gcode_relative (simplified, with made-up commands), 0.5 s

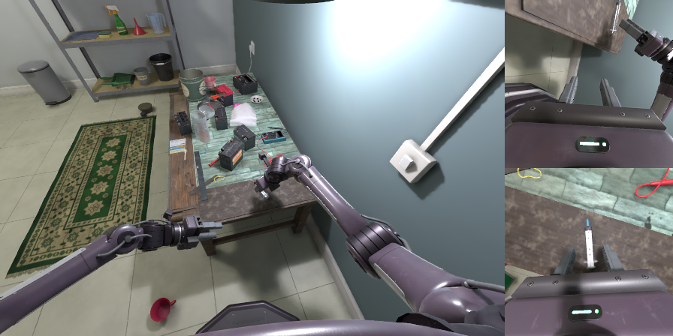R 634 -109 51, 35 20 -92, 49 -87 0, 50. L 442 85 83, 24 -81 -54, 24 -49 84, 42. Camera 132 -8 749, 66 -7 -75, -11 -99 0

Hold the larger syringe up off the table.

T1 G91 G1 X4.1 Y1.5 Z-32.4 A-0.1 B0.3 C0.0 S42.4
